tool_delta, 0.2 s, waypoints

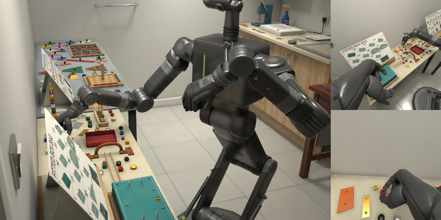R -438 750 1366, -3 92 -39, -100 0 7, 8, tips 15 28 124, 16 58 125, 6 44 66, -10 40 58, -21 40 53. L 104 451 1039, 0 92 39, 100 -2 6, 29, tips 15 -16 124, 15 -78 125, 6 -44 74, -10 -41 66, -22 -39 59. Base. Camera 826, 0 41 91, 100 -1 0

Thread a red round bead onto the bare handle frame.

R455482447503500492492t501515496i502486495m500500498r499501499l500500499 L500500500500500500501t500500500i500500500m500500500r500500500l500500500 B500500500
